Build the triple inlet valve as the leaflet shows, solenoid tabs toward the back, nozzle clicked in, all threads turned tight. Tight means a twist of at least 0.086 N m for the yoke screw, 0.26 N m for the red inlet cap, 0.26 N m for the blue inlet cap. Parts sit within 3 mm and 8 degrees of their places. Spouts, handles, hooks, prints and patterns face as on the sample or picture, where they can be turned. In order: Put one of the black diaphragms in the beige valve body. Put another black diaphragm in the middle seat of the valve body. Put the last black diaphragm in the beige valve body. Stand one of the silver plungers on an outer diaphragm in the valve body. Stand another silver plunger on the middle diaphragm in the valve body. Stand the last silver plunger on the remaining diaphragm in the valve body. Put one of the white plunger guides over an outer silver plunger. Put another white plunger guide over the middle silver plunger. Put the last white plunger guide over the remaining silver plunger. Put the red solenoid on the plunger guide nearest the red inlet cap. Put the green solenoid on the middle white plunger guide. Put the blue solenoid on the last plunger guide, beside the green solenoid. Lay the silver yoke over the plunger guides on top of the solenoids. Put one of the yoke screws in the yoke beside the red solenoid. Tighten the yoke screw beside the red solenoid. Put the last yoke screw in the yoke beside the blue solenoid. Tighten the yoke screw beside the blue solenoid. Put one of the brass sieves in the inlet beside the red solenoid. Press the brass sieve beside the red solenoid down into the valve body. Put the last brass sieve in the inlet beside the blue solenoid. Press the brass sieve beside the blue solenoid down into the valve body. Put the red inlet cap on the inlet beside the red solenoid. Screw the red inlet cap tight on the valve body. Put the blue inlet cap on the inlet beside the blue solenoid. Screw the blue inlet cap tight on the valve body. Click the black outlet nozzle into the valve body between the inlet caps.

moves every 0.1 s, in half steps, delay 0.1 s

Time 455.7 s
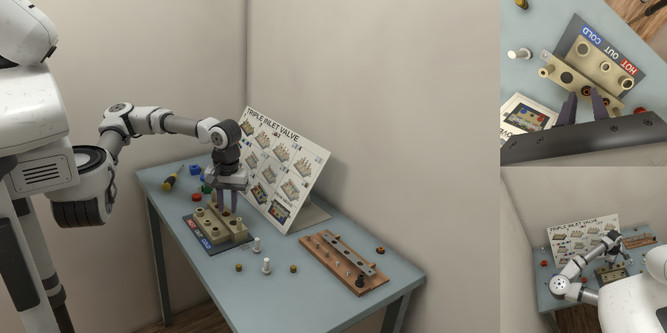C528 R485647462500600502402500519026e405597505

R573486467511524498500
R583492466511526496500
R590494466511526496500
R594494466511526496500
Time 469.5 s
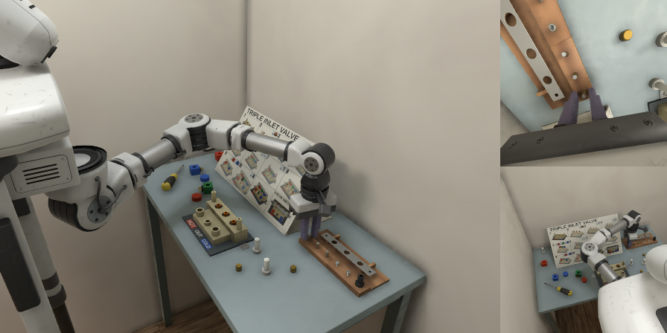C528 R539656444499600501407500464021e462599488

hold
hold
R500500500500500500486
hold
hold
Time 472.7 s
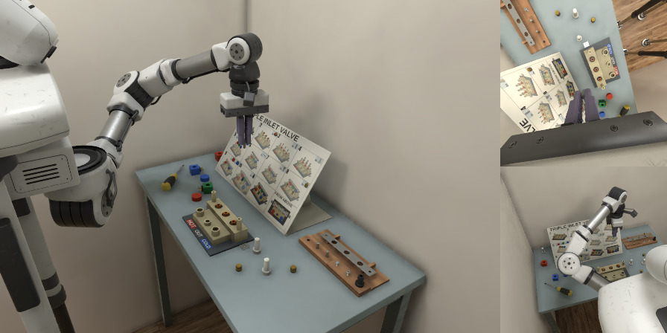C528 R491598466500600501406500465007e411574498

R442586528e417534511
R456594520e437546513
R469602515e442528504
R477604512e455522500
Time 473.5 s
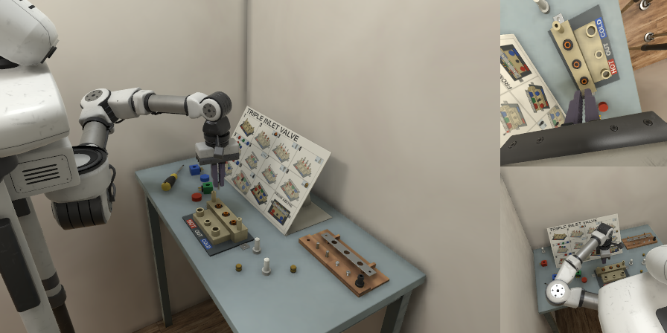C528 R477635473499600501406499465007e392587501

R498536500
R500522500
hold
R500504500
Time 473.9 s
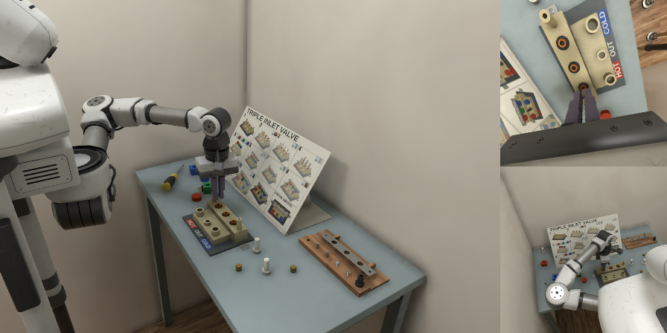C528 R477644473499600501406499465007e392591502

R500500500
hold
hold
R500504500
R500510500
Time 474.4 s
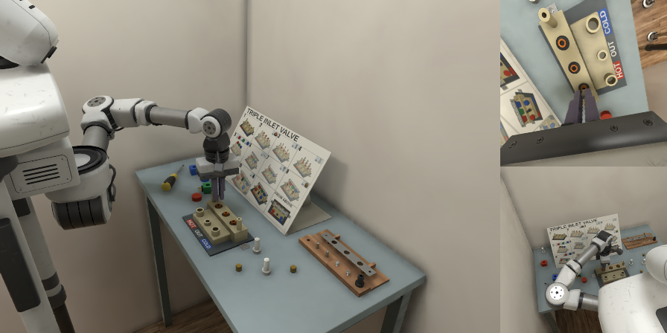C528 R477645473499600501406499465007e392591502

R500512500
R500510500
R500508500
R500508500
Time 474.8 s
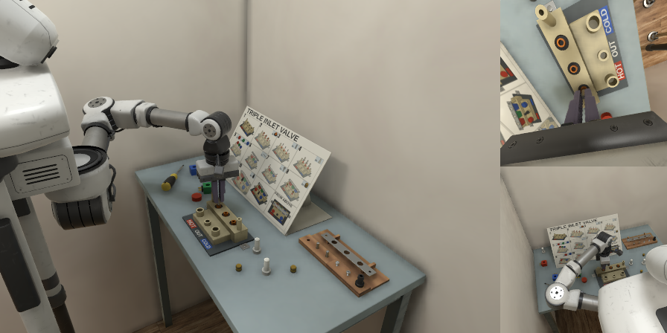C528 R477647473499600501406499465007e392592502

R500508500
R500508500
hold
hold
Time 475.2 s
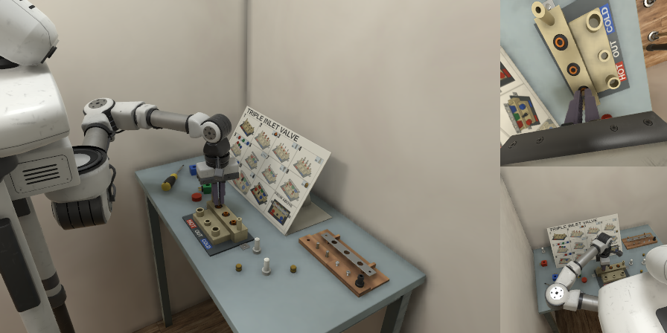C528 R477648473499600501406499465007e392593502

hold
R500500500500500500514
hold
hold
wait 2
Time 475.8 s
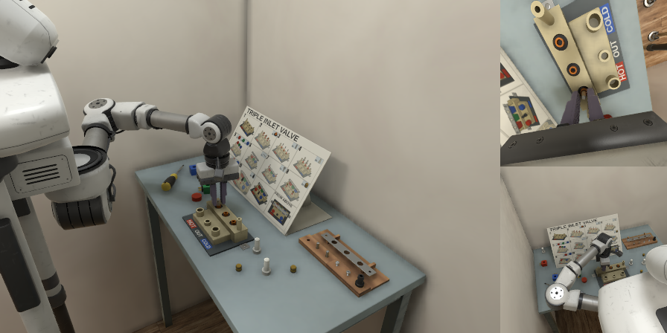C528 R477649473499600501406499465020e392593502

hold
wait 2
R500488500
R502478500
R511472494500490500500
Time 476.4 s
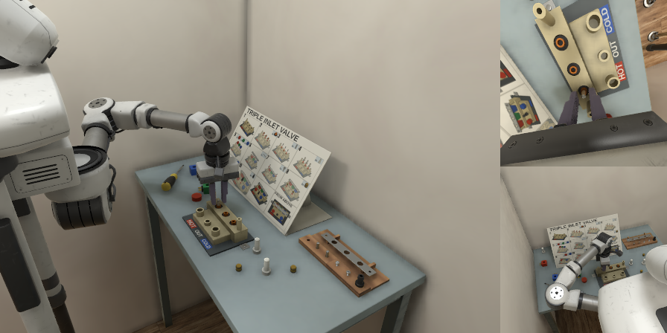C528 R477646473499600501406500465021e392592502

R528474483500476500500
R554480469500456500500
R577486457500438500500
R593490448500424500500
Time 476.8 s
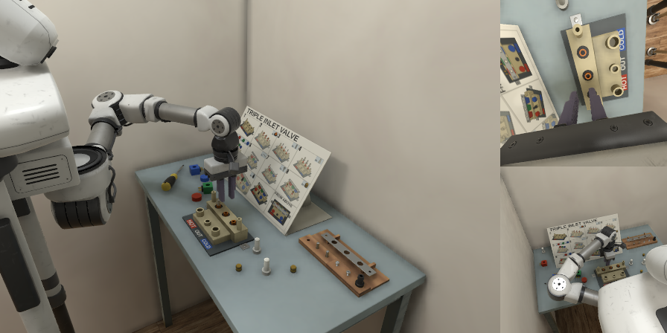C528 R485642469499600501417500444021e399587502

R598494443500418500500
R600496443498416498500e617490483
R600498443498418498500e613506480
R602500443498418498500e611498470
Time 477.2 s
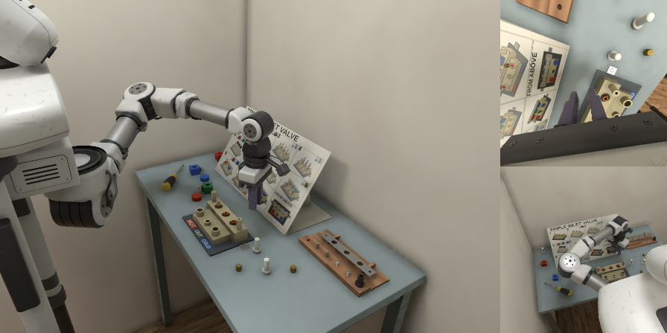C528 R506641457499600500463500407021e424580499

R602502443500416500500e607492461
R600504443500416500500e607514461
R600508445500418498500e600516455
R593514450500424498500e588510451
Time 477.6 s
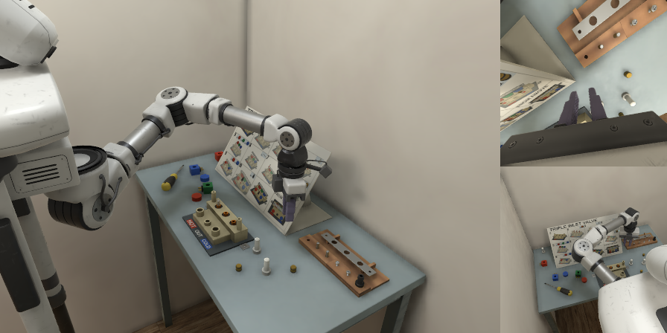C528 R527641445499600500523500403021e447581492

R582520454500432498500
R561530466500448498500
R538538481500466498500
R518534493
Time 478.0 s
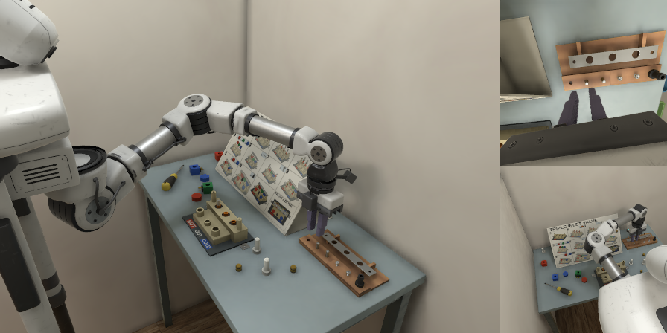C528 R543647436500600500564500423021e465584481

R507524497500496500500
hold
hold
R500500502
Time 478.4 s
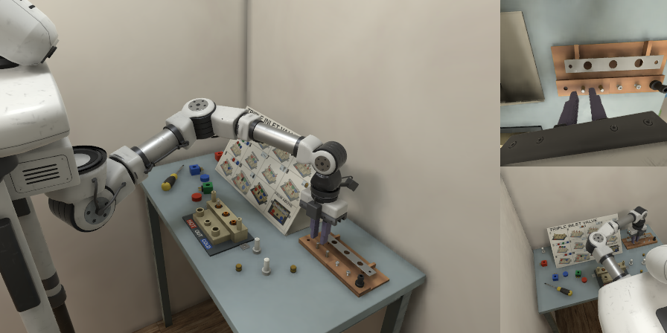C528 R544651436500600500565500424021e467585480

hold
hold
hold
R500514500
R500528500
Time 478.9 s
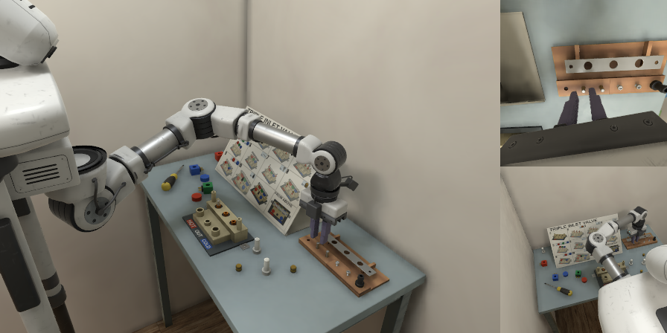C528 R544651436500600500565500424021e466586481

R500528500
R498518500
R498508500
hold
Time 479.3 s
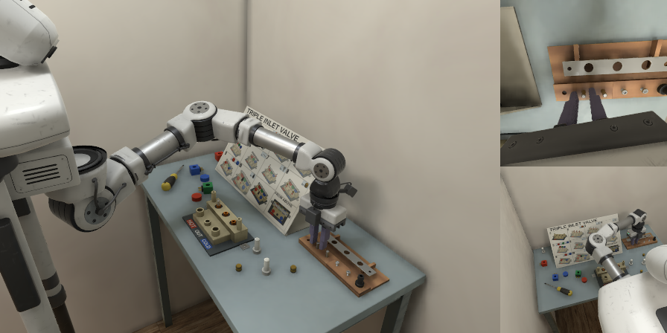C528 R544656436500600500565500424021e467588481

hold
R500500500502500500487
hold
R500500500500500500500
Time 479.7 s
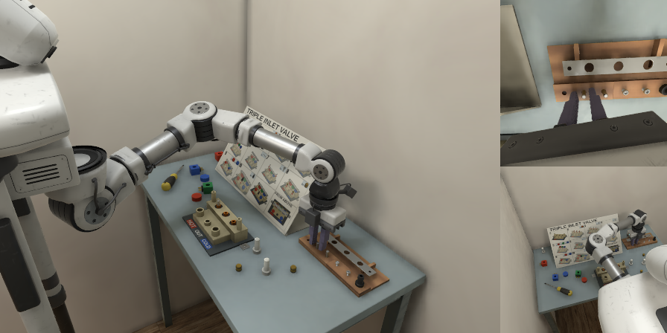C528 R544656436500600501565501424021e467588481

hold
hold
hold
R500500500500500500497
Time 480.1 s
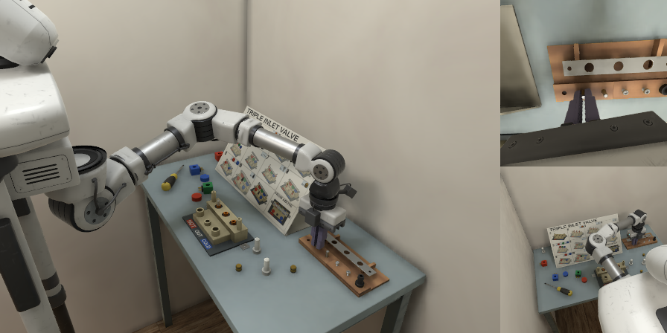C528 R544656436500600501565501424007e467588481

hold
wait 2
R500490500
R500480502
R491470504
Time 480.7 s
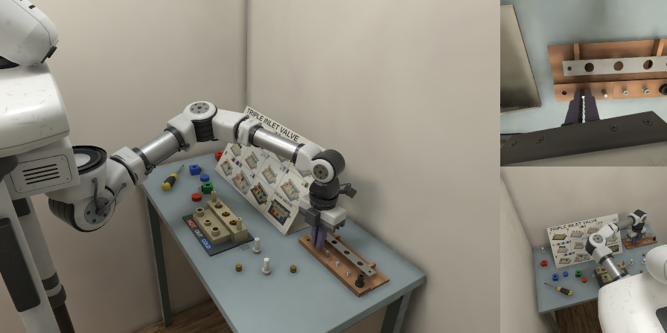C528 R544655436500600501565501424006e467588481

R476464510
R451464522
R429468534
R416472539
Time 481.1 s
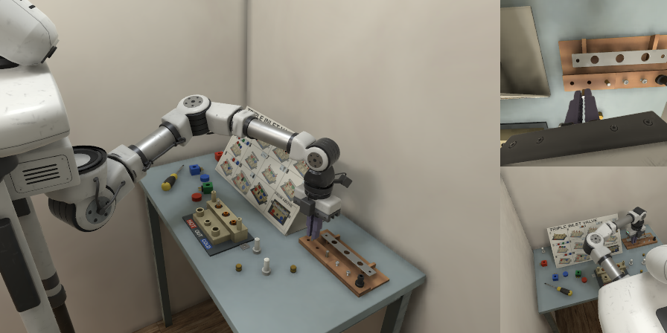C528 R539648438500600501565501424006e461583484

R409476540e412484545
R407478542e412512549
R407480542e410518545
R407482544e404506535
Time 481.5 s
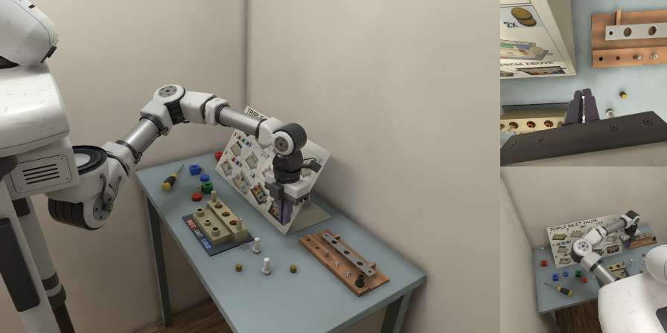C528 R520643447500600501565500424006e443581494

R405484544e400498526
R405486542e396500522
R409492540
R418498538
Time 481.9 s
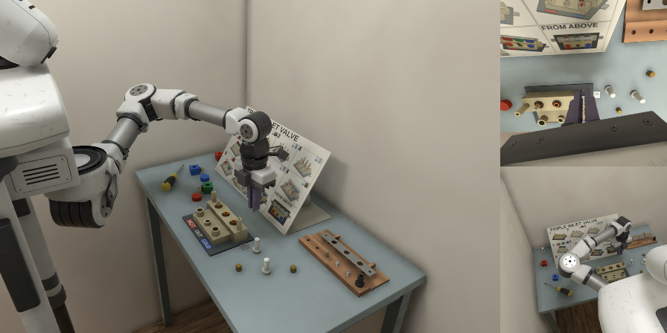C528 R500639456500600501565500424006e422581500

R429506534
R447518525502500502500
R467528516
R484526507
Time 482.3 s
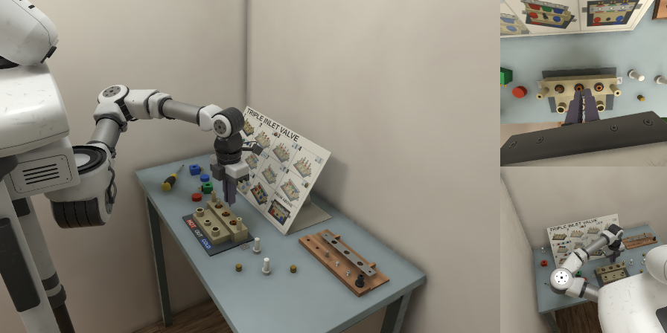C528 R485640462500600501565501424006e404583501

R496518501
R500508500
hold
hold
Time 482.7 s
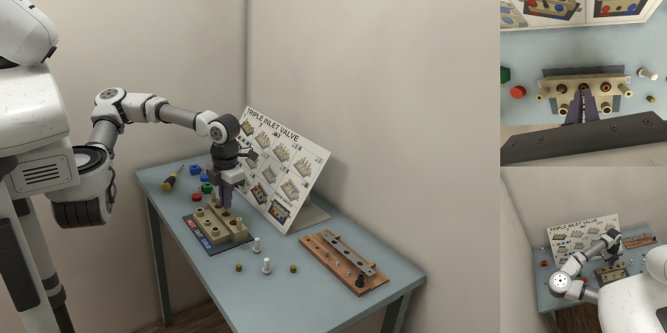C528 R483645463499600501565501424006e402585502

R500506500
R500510500
R500510500
R500508500
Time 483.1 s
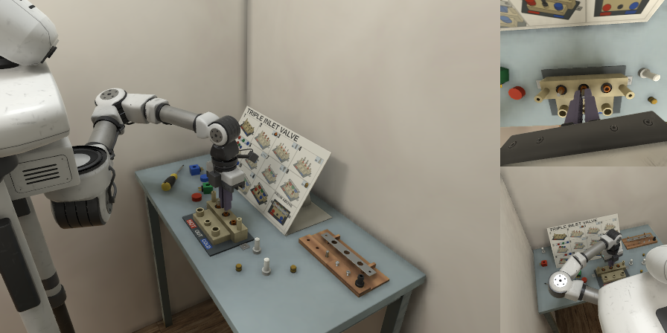C528 R483646463499600501565501424006e402586502

R500508500
R500508500
R500508500
R500508500
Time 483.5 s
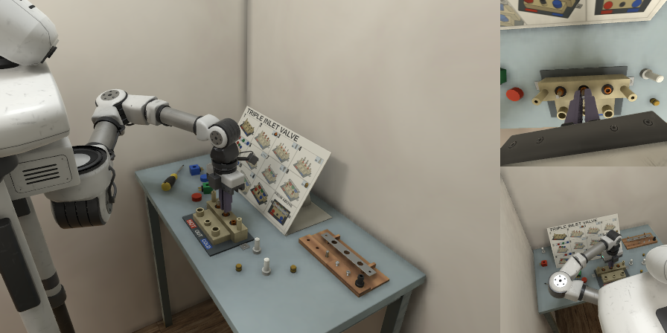C528 R483648463499600501565501424006e402586502

R500506500
hold
hold
R500502500500500500514
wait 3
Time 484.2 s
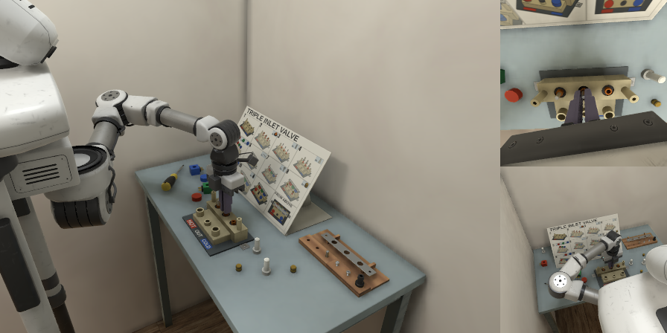C528 R483648463499600501565501424006e402587502

hold
hold
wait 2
R500488500
R502478498
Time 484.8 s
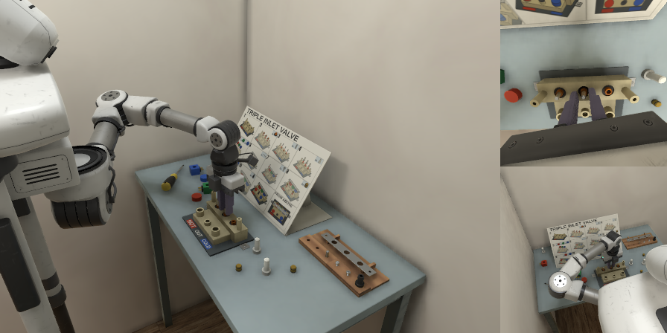C528 R483649463499600501565501424020e402587502

R511472494500506500500
R525474484500512500500
R547480474500520500500
R567486466500530500500
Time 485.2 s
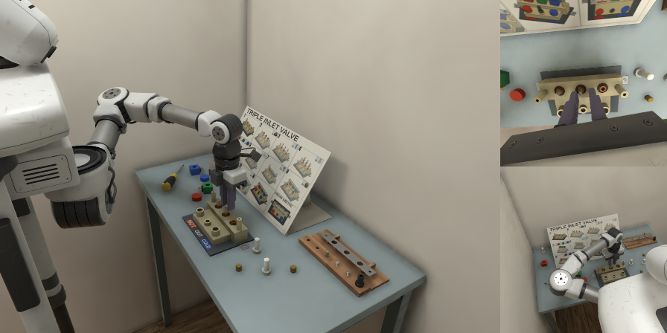C528 R485644462499600501562501422020e405585502

R579490458500536500500
R584494454500538500500
R584496454500538500500
R584496454498538498500e595514479
